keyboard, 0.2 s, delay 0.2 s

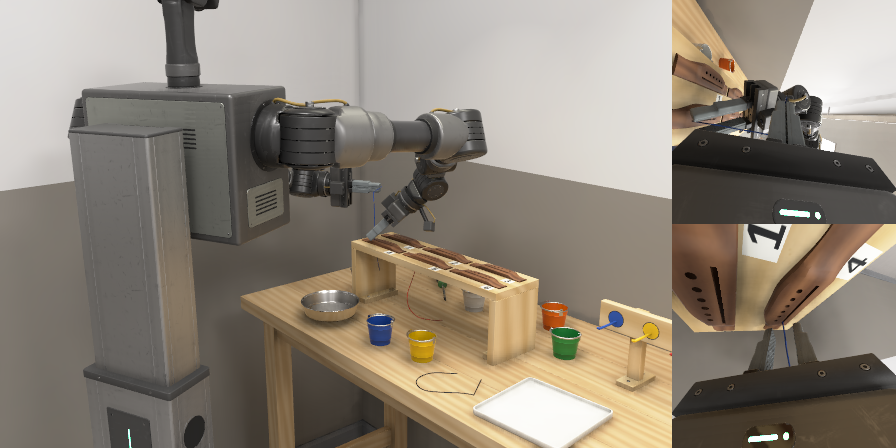R 88 531 1829, -67 70 25, -35 0 -94, 26. L 96 421 1882, 94 1 -35, 1 -100 0, 0. Base. Camera 726, -1 27 96, 100 2 0

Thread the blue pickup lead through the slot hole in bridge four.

R> r3 z14 L> x1
